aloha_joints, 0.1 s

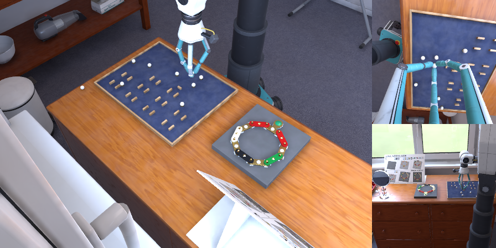R joints -36 33 4 134 29 -95 112, 221 -378 65, 0 0 -100, -4 -100 0, 9, tips 0 -9 199, 10 6 199, -10 6 199. Torso joints 548. Base. Camera 998 -736 837, -58 24 -78, 42 91 -3
[-0.621, 0.580, 0.077, 2.334, 0.509, -1.651, 1.950, 0.05, 0.000, -0.009, 0.199, 0.010, 0.006, 0.199, -0.010, 0.006, 0.199, 0.548, 0.000, 0.000, 0.000]

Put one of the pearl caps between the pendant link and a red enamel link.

[-0.427, 0.638, 0.038, 2.234, 0.597, -1.718, 1.964, 0.00, 0.000, -0.002, 0.197, -0.001, 0.000, 0.195, 0.001, 0.000, 0.195, 0.548, 0.000, 0.000, 0.000]
